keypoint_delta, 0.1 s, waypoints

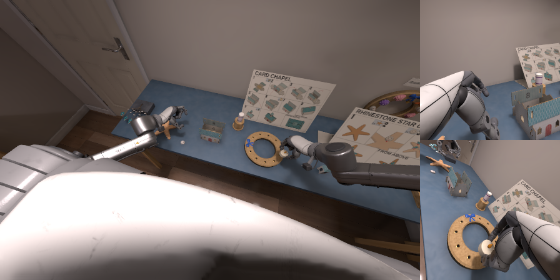R 363 627 277, -2 100 3, -33 -3 94, 18, tips 14 25 134, 16 70 135, 7 48 68, -11 47 60. L -141 629 475, 59 79 14, -25 35 -90, 34, tips 14 -16 125, 16 -85 126, 6 -47 80, -11 -43 71. Base. Head 18 61. Camera 765, 0 88 48, 100 0 0

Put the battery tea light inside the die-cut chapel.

R436467533499499515498500480t500511498i502489497m500499500r500499500 L500500499501499505499502496t499500500m500500500r500500500 B500500501 E499500
